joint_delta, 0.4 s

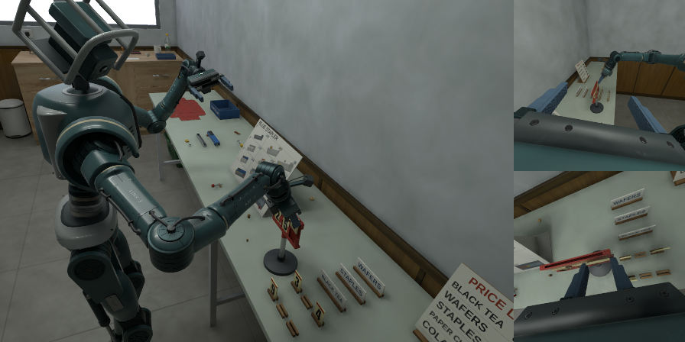R joints 57 69 -53 103 71 -68 33, 536 -359 1068, 50 11 -86, 0 -99 -13, 40. L joints 47 32 -9 114 -78 75 -36, 443 97 1312, 19 -96 -18, -96 -15 -25, 110. Torso joints 496. Base. Camera 90 -999 1658, 38 78 -50, 91 -40 7

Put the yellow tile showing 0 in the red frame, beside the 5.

R497492497489494506496498 B500500500
